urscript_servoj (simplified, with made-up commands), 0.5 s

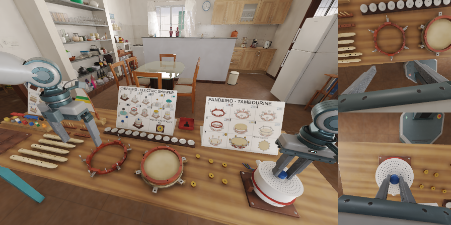R joints 86 69 -75 128 -85 99 69, 453 -363 148, 0 0 -100, 17 98 0, 29. L joints -13 124 17 128 118 -72 42, 418 397 237, 0 0 -100, 0 -100 0, 128. Torso joints 640. Base. Camera 141 13 585, 82 13 -55, 15 -99 0
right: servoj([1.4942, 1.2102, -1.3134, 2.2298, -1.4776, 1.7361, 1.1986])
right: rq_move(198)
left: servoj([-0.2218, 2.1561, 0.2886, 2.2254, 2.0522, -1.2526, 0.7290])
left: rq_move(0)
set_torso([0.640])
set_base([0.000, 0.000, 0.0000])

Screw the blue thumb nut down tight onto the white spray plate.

right: servoj([1.4910, 1.2115, -1.3089, 2.2310, -1.4787, 1.7365, 1.2392])
right: rq_move(255)
